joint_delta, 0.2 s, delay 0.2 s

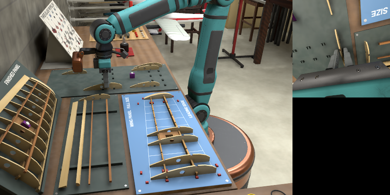R joints -13 -12 120 0 73 15, 505 101 22, 0 0 -100, 4 100 0, 16. Camera 536 1162 538, -16 -86 -49, -98 19 0

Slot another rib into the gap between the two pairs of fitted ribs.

R499500501498496502484
